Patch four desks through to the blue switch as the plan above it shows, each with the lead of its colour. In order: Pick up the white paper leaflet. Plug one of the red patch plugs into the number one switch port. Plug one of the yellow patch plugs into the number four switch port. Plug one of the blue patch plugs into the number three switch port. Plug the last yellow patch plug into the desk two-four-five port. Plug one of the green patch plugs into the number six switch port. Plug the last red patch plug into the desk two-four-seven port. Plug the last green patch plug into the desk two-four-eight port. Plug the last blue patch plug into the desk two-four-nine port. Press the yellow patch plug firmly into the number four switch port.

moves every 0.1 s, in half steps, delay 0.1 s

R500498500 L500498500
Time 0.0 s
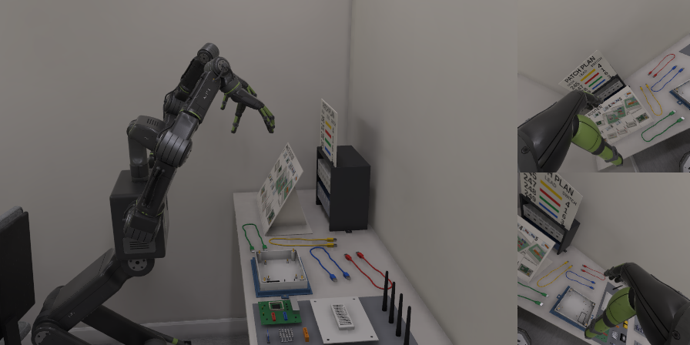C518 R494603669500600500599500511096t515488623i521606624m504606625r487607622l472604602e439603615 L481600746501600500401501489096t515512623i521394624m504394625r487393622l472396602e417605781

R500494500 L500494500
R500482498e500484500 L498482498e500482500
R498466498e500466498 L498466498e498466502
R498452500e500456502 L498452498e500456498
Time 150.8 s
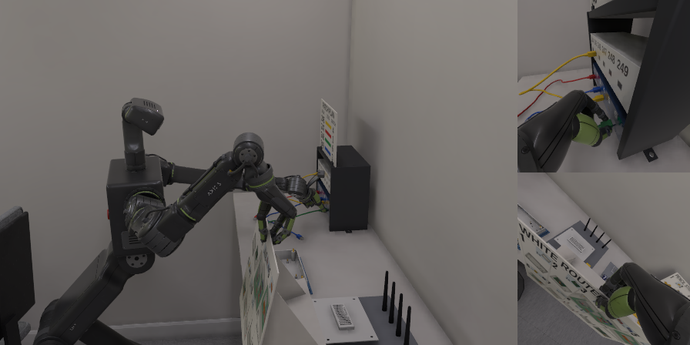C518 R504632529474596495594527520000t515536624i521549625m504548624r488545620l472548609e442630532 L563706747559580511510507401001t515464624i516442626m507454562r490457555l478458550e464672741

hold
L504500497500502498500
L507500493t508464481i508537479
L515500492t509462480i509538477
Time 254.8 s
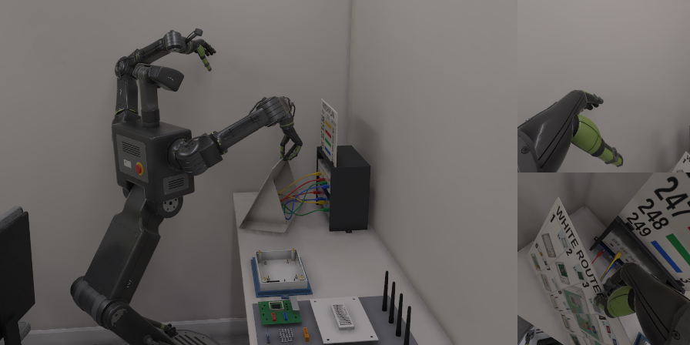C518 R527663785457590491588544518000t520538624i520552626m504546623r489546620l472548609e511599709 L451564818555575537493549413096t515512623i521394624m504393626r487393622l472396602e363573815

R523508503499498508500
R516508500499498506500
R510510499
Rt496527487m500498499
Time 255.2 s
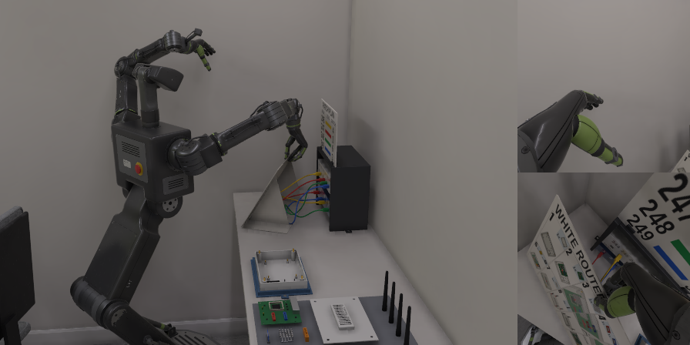C518 R530664786453588491586548518000t519537624i520550625m504545622r489546620l472548609e511602711 L450564817556574537493549413096t515512623i521394624m504393626r487393622l472396602e363573815

R502508500498500500500
hold
hold
R493506497500500498500t495529487i499483492m500499500
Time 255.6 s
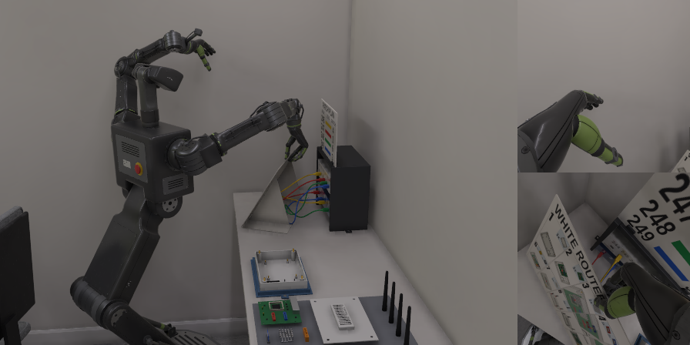C518 R530664786452587491586549517000t519536624i520549625m504545622r489546620l472548609e511603712 L450564817555575537493549413096t515512623i521394624m504393626r487393622l472396602e363573815

R485502494501500496500
R474496492501498492500
R464490487500498490500
R455486484502500488500t494526488i499479491
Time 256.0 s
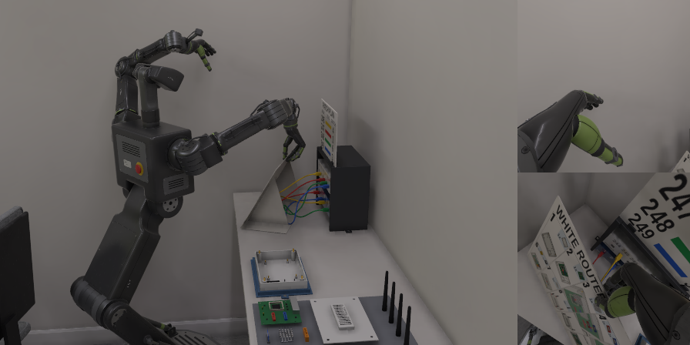C518 R526664785457590491588544518000t518539624i520552626m504547623r489546620l472548609e511599708 L451564818555575537493549413096t515512623i521394624m504393626r487393622l472396602e363573815

R454480487502500488500e489466483
R452480487502498490500e488466488
R449484485502496490500i499481492e490470487
R449486483503494491500e490474487
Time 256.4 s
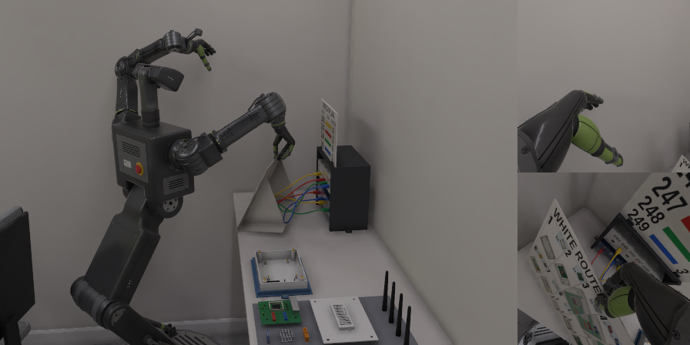C518 R516661783465593492591536519000t518538624i520552626m504547623r489546620l472548609e509592704 L450564817555574537493549413096t515512623i521394624m504393626r487393622l472396602e363573815

R449488483501494494500t493526488i498479491
R454490479501494494500
R460490474501492494500i499482492
R471492470501492496500
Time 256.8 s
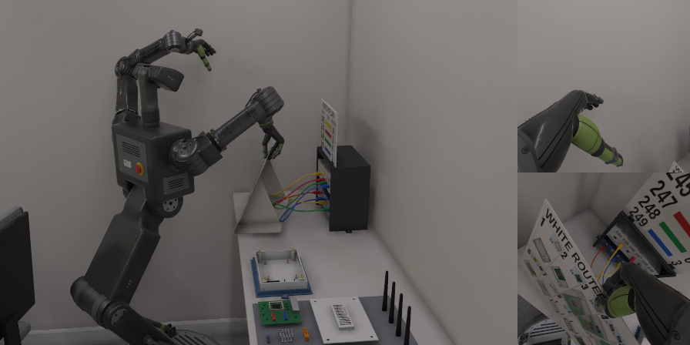C518 R506659778470595492592531524000t517538624i522551626m504548624r489546620l472548609e507587701 L451564818555575537493549413096t515512623i521394624m504393626r487393622l472396602e363573815

R483494466502492498500t493526487i497481491
R492496471500492500500
R497498480
R499496490i497479491m501494497
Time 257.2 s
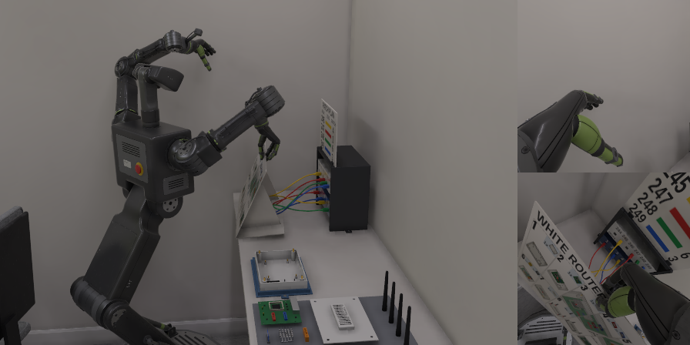C518 R504659773471595490591531528000t516538624i522552626m504549625r488547621l472548609e508586696 L451564817555575537493549413096t515512623i521394624m504393626r487393622l472396602e363573815

hold
R498496498
hold
hold
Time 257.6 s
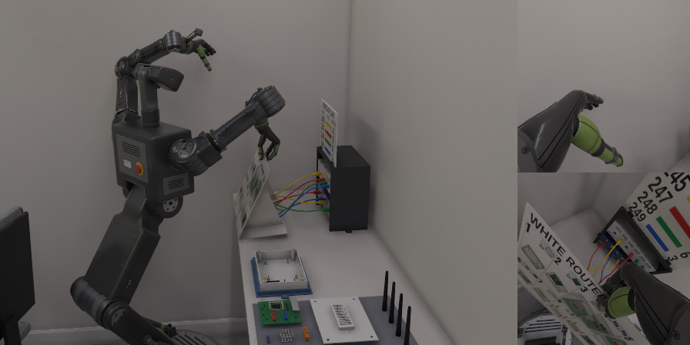C518 R504659772471595490591531528000t515538624i521551626m504549624r488547621l472548609e508586695 L451564818555575537493549413096t515512623i521394624m504393626r487393622l472396602e363573815

R500496498502498502500
R496496499
R490494500500500502500
R480494499499500504500
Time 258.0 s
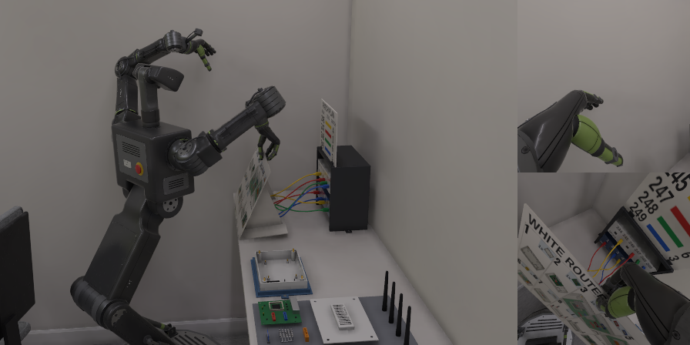C518 R503659772470595490590532528000t515538624i521551626m504549625r488547621l472548609e508586695 L451564817555575537493549413096t515512623i521394624m504393626r487393622l472396602e363573815

R473494498499498506500e495494505
R473496496499498508500
R479496493499500508500
R489498494
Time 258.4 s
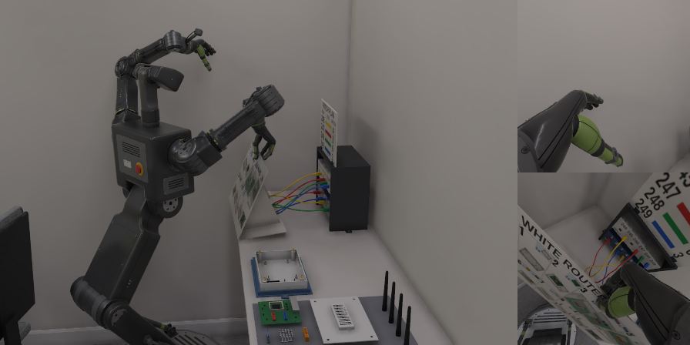C518 R498658772465593489589536529000t514537624i521550626m504549625r488547621l472548609e507585696 L451564818555575537493549413096t515512623i521394624m504393626r487393622l472396602e363573815

hold
Rt496526488m501493496
hold
hold
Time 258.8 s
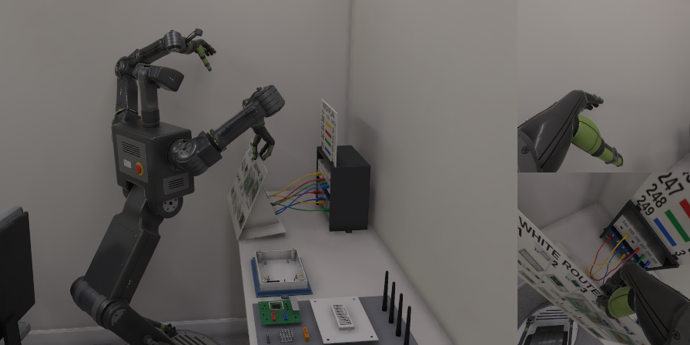C518 R497658772464593489588537528000t514537624i521550626m505549624r488547621l472548609e508586695 L451564817555575537493549413096t515512623i521394624m504393626r487393622l472396602e363573815

hold
hold
hold
hold
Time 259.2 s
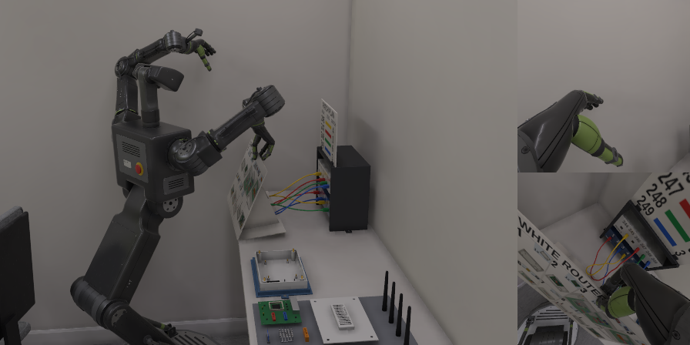C518 R497658772464593489588537528000t514537624i521550626m505549624r488547621l472548609e508586695 L451564817555575537493549413096t515512623i521394624m504393626r487393622l472396602e363573815

hold
hold
hold
Rt497526489
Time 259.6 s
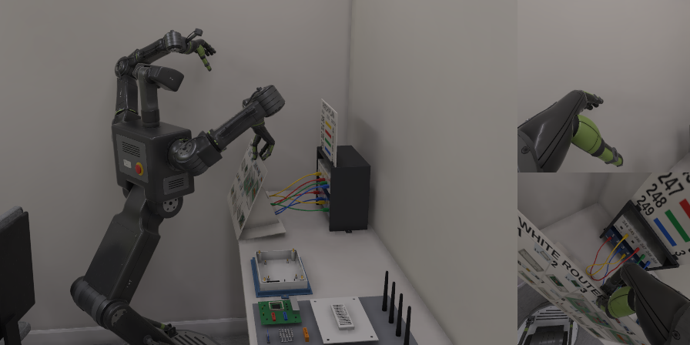C518 R497658772464593489588537528000t514537624i521550626m505549624r488547621l472548609e508586695 L451564817555575537493549413096t515512623i521394624m504393626r487393622l472396602e363573815

hold
R499496494500502502500
R502496490500506500500
R510498484500508500500
